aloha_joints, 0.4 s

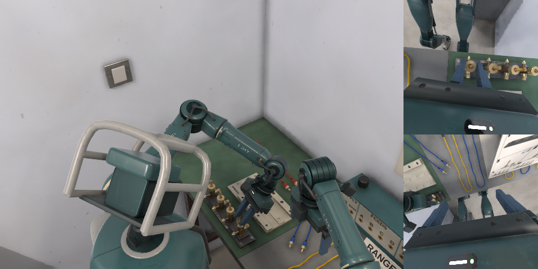R joints 100 22 -74 98 -78 108 -101, 413 -51 268, 0 0 -100, 0 -100 0, 110. L joints 100 39 -115 101 -56 91 52, 343 183 94, -57 2 -82, 4 100 0, 25. Torso joints 350. Base. Camera -5 -517 1096, 26 73 -64, 92 -39 -8
[1.751, 0.688, -2.003, 1.758, -0.984, 1.595, 0.909, 0.23, 1.740, 0.381, -1.293, 1.705, -1.360, 1.882, -1.762, 1.00, 0.350, 0.000, 0.000, 0.000]

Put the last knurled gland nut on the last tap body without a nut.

[1.732, 0.684, -2.010, 1.753, -1.001, 1.579, 0.904, 0.13, 1.740, 0.381, -1.293, 1.705, -1.360, 1.882, -1.762, 1.00, 0.350, 0.000, 0.000, 0.000]
